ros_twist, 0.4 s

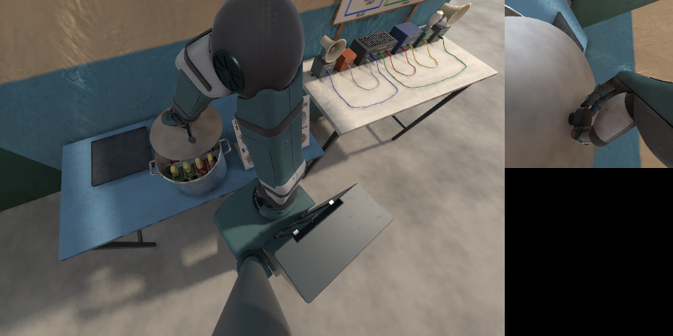R 524 106 332, 37 -34 -87, 67 74 0, 30, tips 14 21 124, 22 66 125, 5 65 125. Base. Head -36 66. Camera -12 138 890, 33 -24 -91, -59 -81 0

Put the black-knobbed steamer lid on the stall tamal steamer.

twist: {linear: {x: -0.095, y: 0.100, z: -0.108}, angular: {x: 0.01, y: -0.02, z: 0.27}}
gripper: {position: 0.015}
thumb: {thumb_x: 0.000, thumb_y: 0.000, thumb_z: 0.000}
index: {index_x: 0.000, index_y: 0.000, index_z: 0.000}
middle: {middle_x: 0.000, middle_y: 0.000, middle_z: 0.000}
cmd_vel: {linear: {x: 0.000, y: 0.000}, angular: {z: 0.000}}
head: {pan: 0.00, tilt: 0.00}
